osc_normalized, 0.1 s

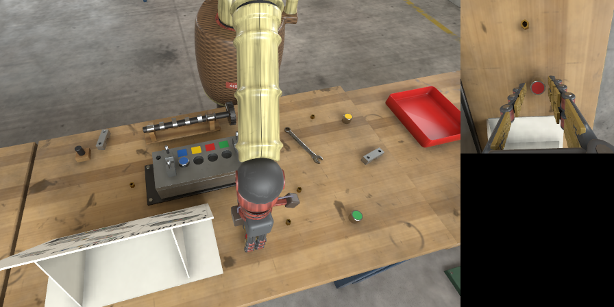R 803 123 37, 1 0 -100, 92 38 1, 44. Base. Camera 1027 107 705, -57 -8 -82, -14 99 -1

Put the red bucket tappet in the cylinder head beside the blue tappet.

[0.000, 0.000, 0.000, 0.000, 0.000, 0.000, 0.77, 0.000, 0.000, 0.000]
